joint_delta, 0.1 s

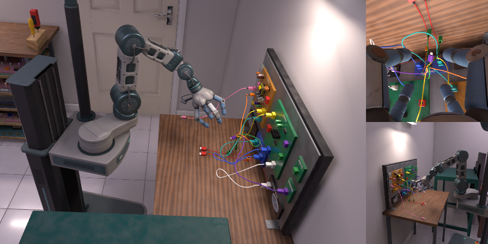R joints -58 22 -3 132 30 17 -16, 547 227 206, 63 -13 -76, 67 59 46, 79, tips 0 -49 158, 49 0 157, 0 49 157, -49 0 157. Torso joints 580. Base. Camera 528 -918 1068, -9 78 -62, 98 18 9

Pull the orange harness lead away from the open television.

R578493502542424358420480t500512500i488500500m500488500r512500500 B500500500
